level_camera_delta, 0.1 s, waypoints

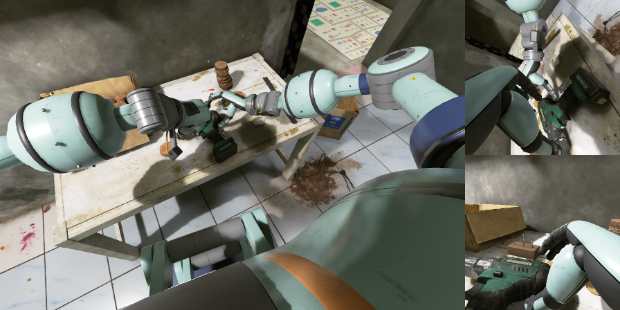R -64 556 515, -68 72 -14, -55 -37 75, 69, tips 15 4 124, 24 87 125, 6 87 125, -10 41 62. L -104 453 367, -24 92 30, -79 0 -62, 51, tips 15 -2 125, 15 -92 126, 7 -43 74, -10 -40 66. Camera 596, 0 85 52, 100 0 0

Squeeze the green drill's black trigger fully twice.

R506494502501501500501t500501500i500501500m500501500r500499503 L501501501499501500501t500500500i500500500m500500499r500500500
